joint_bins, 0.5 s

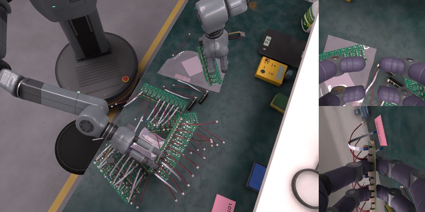R joints 80 18 -89 74 44 -18 -129, 898 165 155, 68 66 -32, -36 -8 -93, 0, tips 22 -6 174, 22 9 175, -22 10 174, -22 -6 174. L joints 78 67 -49 85 -118 113 -18, 633 499 211, 14 28 -95, 92 -40 2, 17, tips 22 18 156, 22 -18 156, -22 -18 156, -22 17 156. Torso joints 436. Camera 1043 114 1006, -36 13 -92, 32 95 1

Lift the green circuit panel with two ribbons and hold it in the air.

201 128 24 141 233 209 110 0 128 128 128 128 128 127 128 128 128 128 127 129 106 151 136 154 147 131 176 28 128 128 128 128 128 128 128 128 128 128 128 128 132
